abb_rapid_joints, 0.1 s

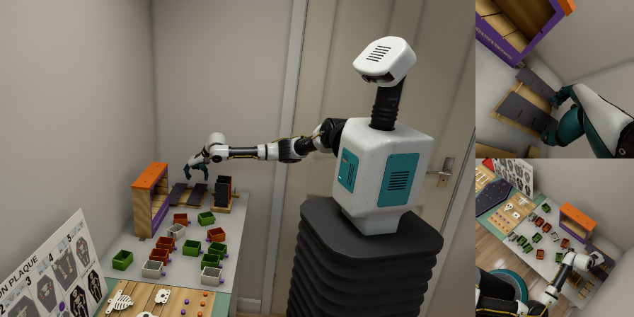R joints 4 58 79 34 -58 18, 413 -671 115, -14 -21 -97, 90 -43 -4, 66, tips 15 6 125, 24 88 126, 6 88 125, -10 40 66, -21 39 60. Torso joints 395. Base. Camera 595 779 831, -23 -89 -39, -97 23 5
MoveAbsJ [4.4,58.5,78.7,34.1,-58.2,18.0], vmax, fine, tool0;
g_MoveTo 66.3;
Set_thumb [15.0,6.5,124.5];
Set_index [23.8,88.0,125.7];
Set_middle [6.2,87.6,125.4];
Set_ring [-10.0,40.0,66.4];
Set_little [-21.0,39.2,59.9];
Set_torso [395.1];
Set_base [0.0,0.0,0.0];

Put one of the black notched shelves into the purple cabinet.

MoveAbsJ [6.9,58.0,67.6,51.4,-48.5,3.1], vmax, fine, tool0;
g_MoveTo 67.8;
Set_thumb [15.1,5.7,124.5];
Set_index [23.8,88.3,125.7];
Set_middle [6.2,88.8,125.4];
Set_ring [-10.1,39.9,66.7];
Set_little [-20.7,39.3,60.1];
Set_base [0.1,0.1,0.0];
